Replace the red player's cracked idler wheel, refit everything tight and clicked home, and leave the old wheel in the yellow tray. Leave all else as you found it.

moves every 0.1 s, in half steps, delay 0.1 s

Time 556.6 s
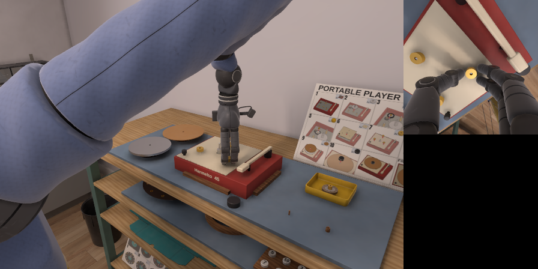C523 R513604457500600500513500401026t500475677i515523678m485524678e535469360

R496498499502402501500
R494496498502402501500e485480504
R497496498501402498500
R497496498501404498500
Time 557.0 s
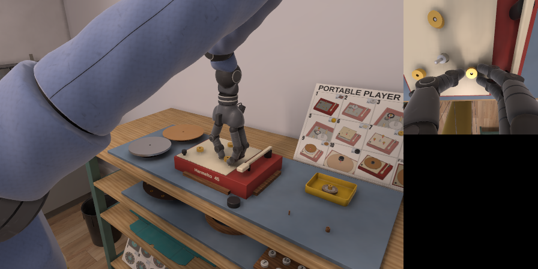C523 R512604457500600500576500435026t500475677i515523678m485524678e531464361

R497498498500404500500e484482506
R497498498502404501500
R496496499502434501500
R498498499500474500500
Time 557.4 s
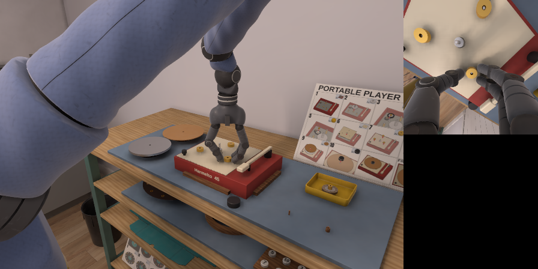C523 R512604457500600500600500501026t500475677i515523678m485524678e527460362

hold
hold
hold
R496496499
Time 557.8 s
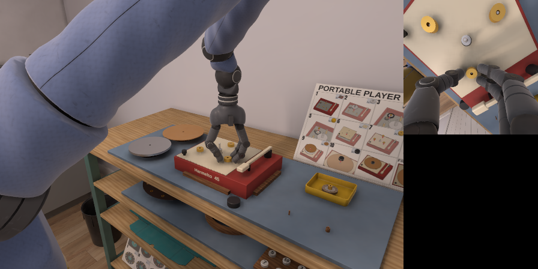C523 R512604456500600500599500512026t500475677i515523678m485524678e526459362

hold
R494494501
hold
R496496499
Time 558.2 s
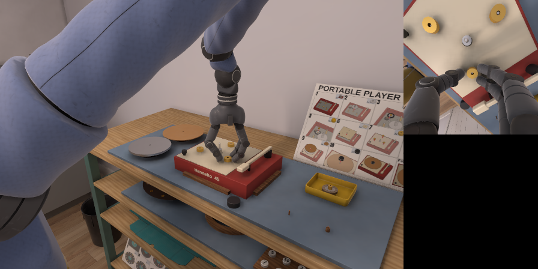C523 R512604456500600500599500512026t500475677i515523678m485524678e526459362

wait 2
R497498501t500505500i500495500m500495500
R497500501500502500500e516516498
R497500501500504500500t500505500i500495500m500495500e522526496
R498500499500508500500t500501500i500499500m500499500e523530494
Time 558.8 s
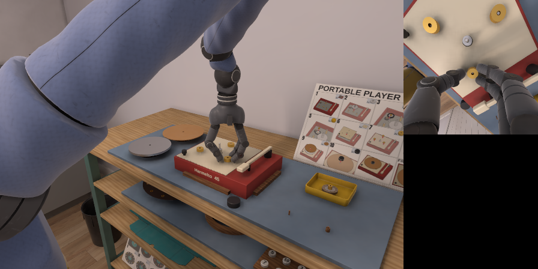C523 R512604457500600500599500512020t500479677i515521678m485521678e527460362

R497498498500518500500t500502499i500498499m500498499e530538491
R496496499500532500500t500505498i500496498m500496498e536544490
R497498501498560499500t500506498i500494498m500495498
R497498501498584499500t500506498i500494498m500495498
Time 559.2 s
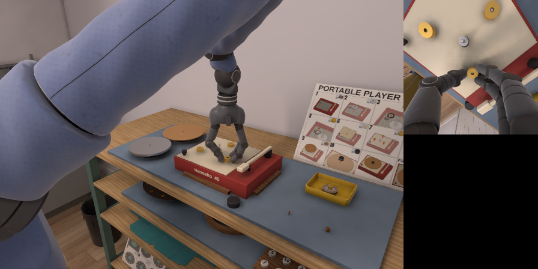C523 R512604457500600500600500498016t500481676i515520678m485519678e533467360

R497498501498596499500
R497498501500598500500t500507497i500493498m500496499
R500498500500598500500e517526497
R500498500498600499500
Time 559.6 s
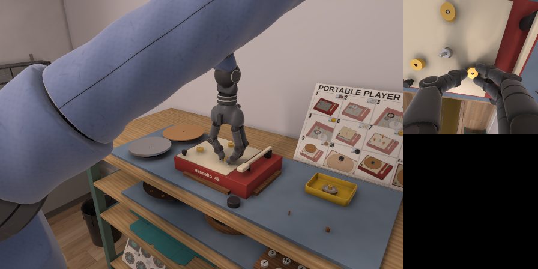C523 R512604457500600500577500436014t500482676i515519678m485517677e537473359

R498498499498600499500
R498498499498598499500e514524497
R499498497500598500500
R498498499500598500500e512522496
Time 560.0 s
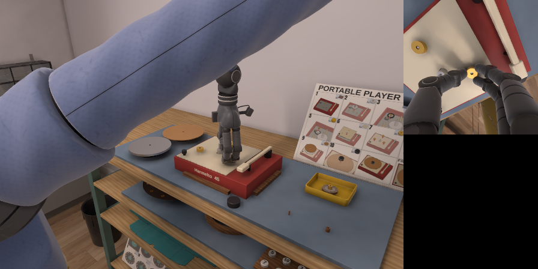C523 R512604457500600500514500401013t500481676i515517678m485516677e540477359

R498498496498598499500
R498496496498598499500
R498498496498594499500i500496499m500499500e513524499
R498498496499590502500e508516498
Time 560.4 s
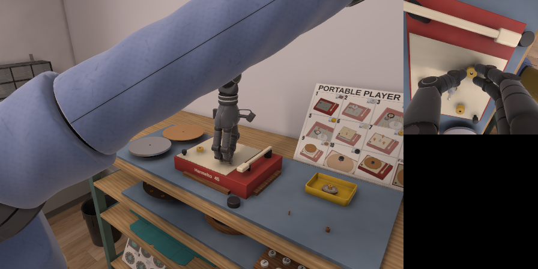C523 R513604457500600500444500417014t500480676i515517678m485515677e543482358

R498498496499590502500e501502498
R496498495498594499500
R495498497498596499500e507516500
R496498495500598500500
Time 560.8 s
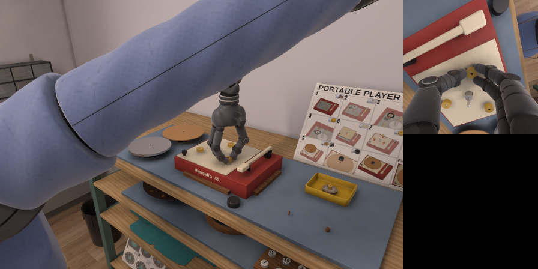C523 R513604457500600500404500472014t500480676i515517678m485516677e543483357

R496498495500598500500t500509497e512520493
R495498497499598502500t500509497
R493498496497598501500
R492498497497598501500i500496498e509520501
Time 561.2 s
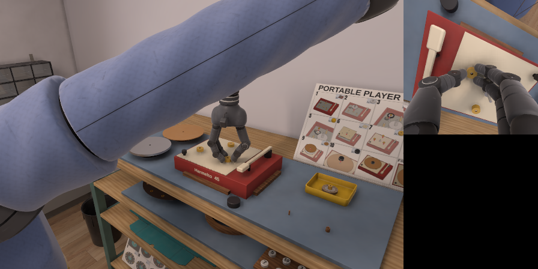C523 R513604456500600501410500543014t500481676i515517678m485516677e546487356

R492498497500596500500e507516500
R492498497500596500500e508518498
R494498498500596500500e508520498
R493498500499594502500
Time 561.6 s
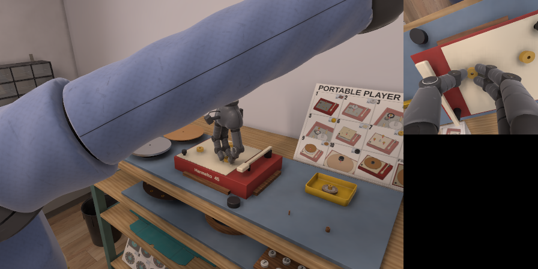C523 R513604456500600500461500592014t500482676i515518678m485517678e547490356

R493498500499594502500
R493498503500594500500i500494498m500496499e506516502
R493498503498594499500
R494496501500570500500
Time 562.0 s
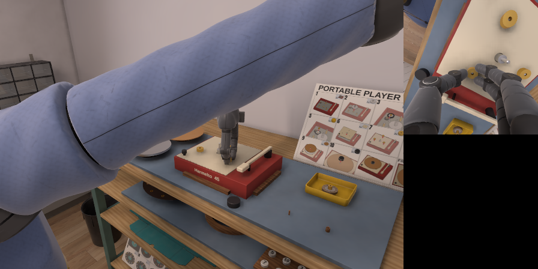C523 R512604456500600500530500595013t500482676i515518678m485517678e549494356

R496498502500532500500
hold
Rt500504499i500496499m500498500
Rt500505498m500497499
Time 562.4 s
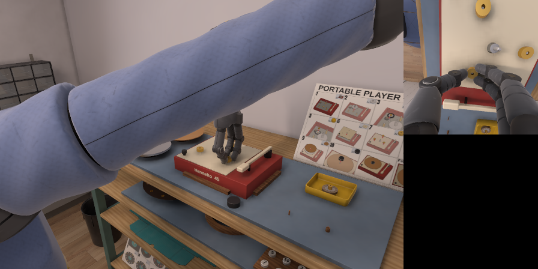C523 R512604456500600500559500581013t500482676i515518678m485517678e549495356

Rt500502499i500498499m500499499e498494499
R497496501500496500500t500500499i500500499m500500499e494484498
R496496499500472500500t500499500i500502500m500502500e487468498
R496494499500440500500t500498500i500503500m500503500e487468498
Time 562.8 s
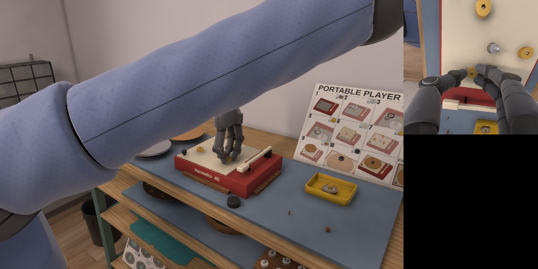C523 R512604456500600500558500582015t500481676i515519678m485518677e548493356

R497494501502416501500t500497500i500504500m500504500
R497496501502406501500t500497500i500503500m500503500e495486497
R501498498501404498500
R500496500501404498500t500498500m500502500e493486500
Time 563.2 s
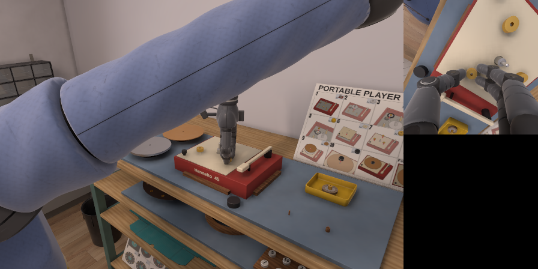C523 R512604456499600500506500600021t500478676i515522678m485521677e546487356

R497496501500404500500
R498498499500404500500t500498500e493486503
R499498502500402500500t500499501m500501501
R499496502500404500500t500499501
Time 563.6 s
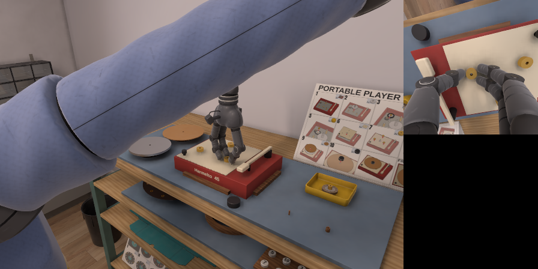C523 R513604456500600500438500579024t500476676i515523678m485523677e544484357

R499496502500406500500
R499496502503408499500
R497498501503408499500
R497498501500406500500
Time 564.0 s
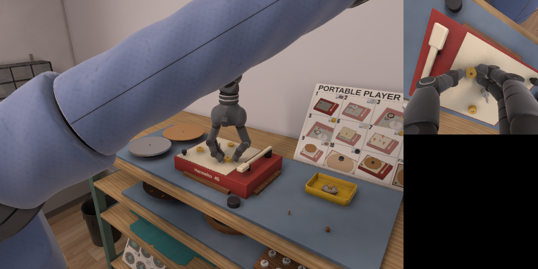C523 R513604457500600500402500520026t500475677i515523678m485524678e543481357

R496498502500404500500e490484508
R496496502500404500500
R494496501501402498500e488482504
R496498499501402498500
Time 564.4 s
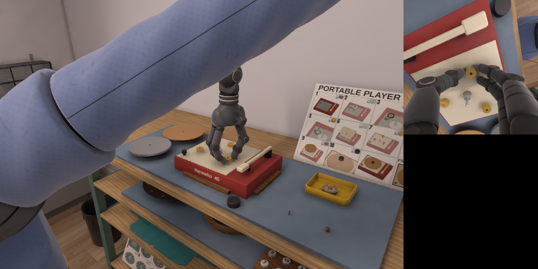C523 R513604457500600500413499451026t500475677i515523678m485524678e541478358

R497496501500402500500e489484505
R497496501502404501500
R494498501502404501500e488482504
R496498499500404500500
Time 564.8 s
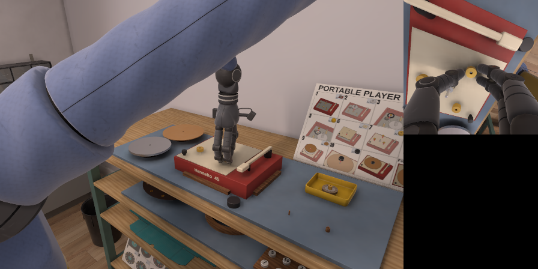C523 R513604457500600500468500405026t500475677i515523678m485524678e538474359

R494496501501402498500
R496498499502402501500e488482504
R497498498500402500500
R497496498501402498500
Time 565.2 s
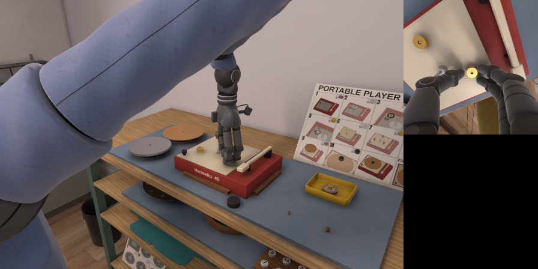C523 R512604457500600500539500408026t500475677i515523678m485524678e534469360

R494496498502402501500e486482503
R494496498502404501500
R497496498500404500500
R497498498500404500500e483482508
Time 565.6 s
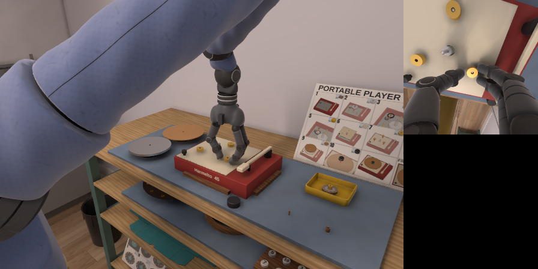C523 R512604457500600500591500458026t500475677i515523678m485524678e531464361

R497498501500418500500
R498496499501456498500
hold
R498498499500498500500
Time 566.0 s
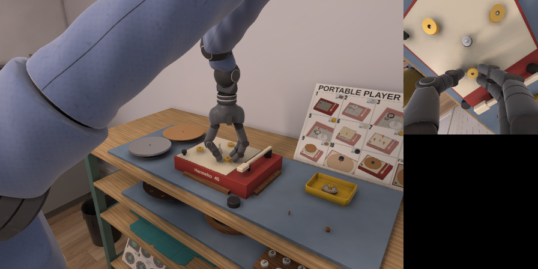C523 R512604457500600500599500512026t500475677i515523678m485524678e527460362

hold
hold
hold
R496498499500502500500t500503500i500498500m500497500
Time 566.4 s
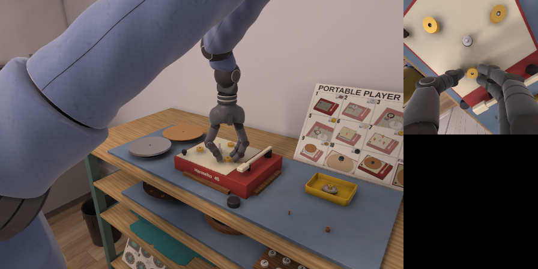C523 R512604457500600500599500513026t500475677i515523678m485524678e527460362

R497500498500504500500t500505500i500496500m500494500e518520495
R498500499500504500500t500505500i500496500e526530493
R497500501500508500500t500505500i500496500m500495500e526532493
R497498501500518500500t500502499i500499500m500499499e529536493
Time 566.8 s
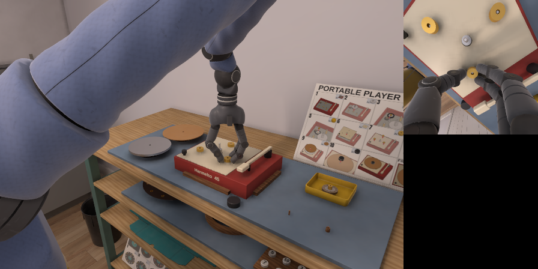C523 R512604456500600500600500510018t500480677i515520678m485519679e530463361

R497498501500532500500t500504498i500497499m500497498e533544491
R497498501500558500500t500506497i500495498m500495497
R497498501498584499500
R499496502498596499500t500507498i500494498m500495499
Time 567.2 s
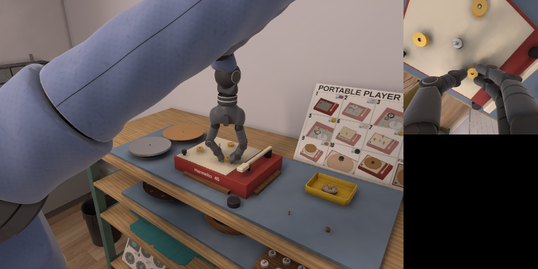C523 R512604457500600500597500476014t500481676i515519678m485517677e535470359

R499496502500598500500
R499496502500600500500e517524497
R498498499498600499500t500508497i500494498
R498498499498598499500
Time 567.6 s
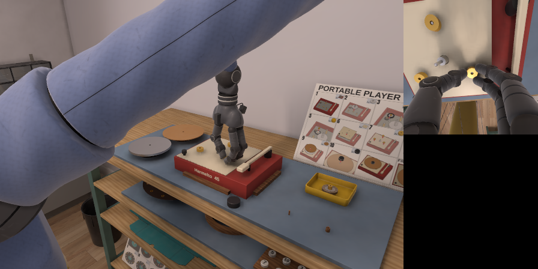C523 R512604457500600500556500417014t500481676i515518677m485516677e539475359

R498498499498598499500e513524499
R499496497498598499500
R499496497498598499500e511522498
R499498497500598500500
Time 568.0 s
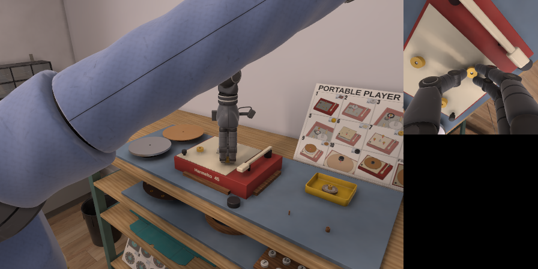C523 R512604457500600500486500401013t500481676i515518677m485515677e541480358

R498498496500598500500e512522496
R498498496498594499500e504506501
R498498496498590499500e501502503
R496496495497590501500
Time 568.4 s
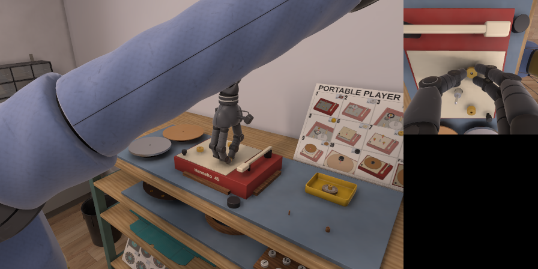C523 R513604457500600500425500434013t500481676i515517677m485515677e543483358

R496496495499592502500e509518497
R496498495500598500500i500497499m500499500
R496498495498598499500t500510496
R495498497497598501500e510520499
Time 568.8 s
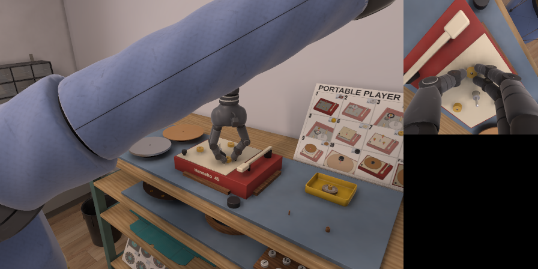C523 R513604457500600501400500499013t500480676i515517677m485515677e545485357

R493498496499598502500m500498499
R493498496500596500500e509520497
R493498496498594499500e507518500
R492498497498594499500e506516502
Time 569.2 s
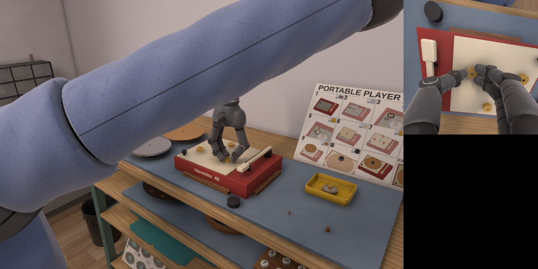C523 R513604456500600500425500566013t500482676i515517677m485517678e547489356

R493500500500594500500t500507498m500494498e509520497
R494500501499594502500
R494500501499594502500
R494500501500594500500e507518500
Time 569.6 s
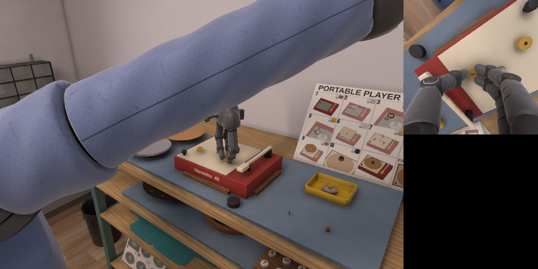C523 R513604456500600500485500599012t500483676i515516677m485518678e548492356

R494500501500594500500
R494500501500594500500e506518502
R496500502500574500500
R497500501500534500500
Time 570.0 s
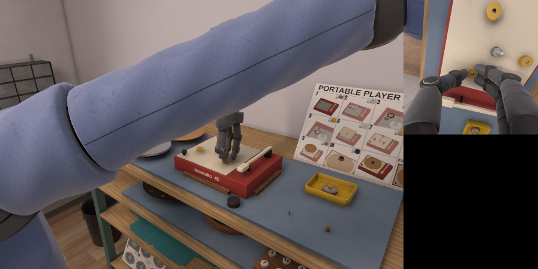C523 R512604456500600500552500586012t500483676i515517677m485518678e549495356

R497500501500508500500
hold
hold
R497498501500500500500
hold
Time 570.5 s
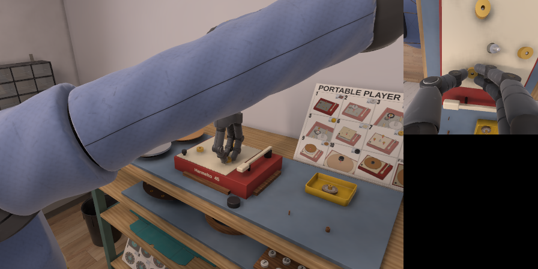C523 R512604456500600500559500581012t500483676i515517677m485518678e549496356

hold
hold
R497498501500496500500t500504499i500498500m500496499e498494499
R498498499500488500500t500501500i500499500m500499500e491478499
R498498499501458498500t500499500i500501500m500501500e487468498
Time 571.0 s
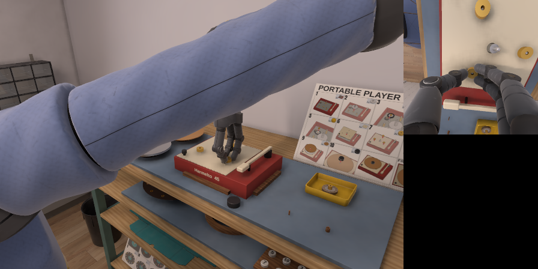C523 R512604456499600500559500581012t500483676i515517677m485518678e549495356

R498498499501428498500t500498500i500503500m500503500
R498498499500412500500t500496500i500504500m500504500e493482500
R500498500500404500500m500504500
R499496502500402500500i500503500e494486501
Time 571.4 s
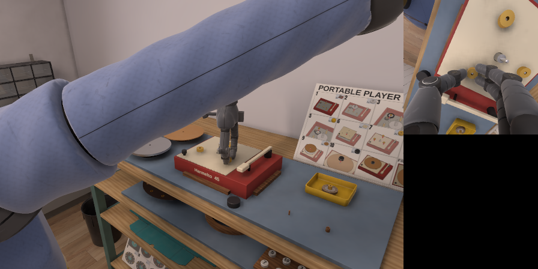C523 R512604456500600500517500599018t500480676i515519677m485521678e547490356

R497496501500404500500t500498500
R497496501502404501500t500498500e494486498
R499496502502402501500t500497500i500501500
R500496500501402498500e492484502
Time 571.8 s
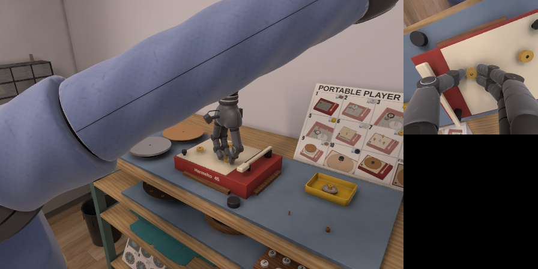C523 R512604456499600500447500585023t500477676i515522677m485523678e545486357

R497498501501404498500i500501501
R496498502500408500500
R499498502500410500500
R499496502500408500500
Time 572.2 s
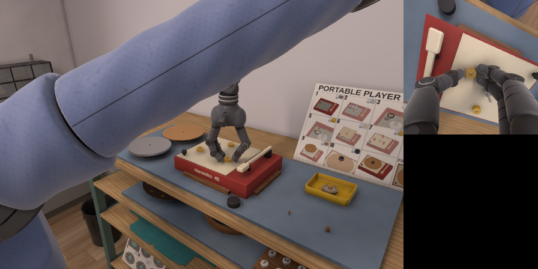C523 R513604456500600500404500530026t500475676i515523678m485523678e543483357

R497496501502404501500
R494498501502402501500
R496498499501402498500e492484502
R497496501501402498500
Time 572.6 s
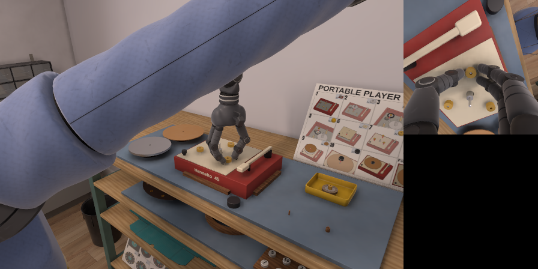C523 R513604457499600500408499461026t500475676i515523678m485523678e542481357

R496496502500404500500e489482505
R494498501500404500500
R494498501503402499500e489482502
R497496501502402501500
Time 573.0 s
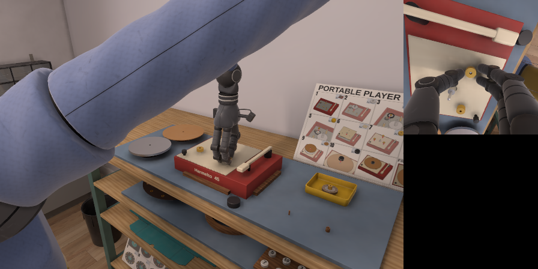C523 R512604457500600499457499410026t500475676i515523678m485523678e539476359

R496496499500404500500
R496498499501402498500e488482504
R496498499503402499500
R496496499500404500500e486480503
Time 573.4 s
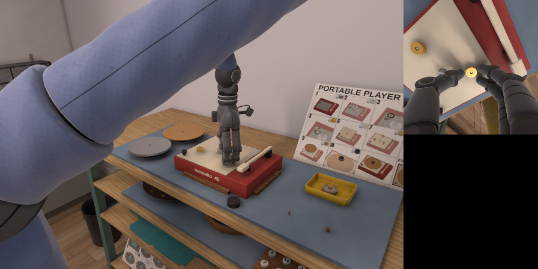C523 R512604457500600500529500404026t500475676i515523678m485523678e536471360

R495498497500404500500
R496496499500404500500e488480504
R497496498500402500500
R497498498500402500500e485480504
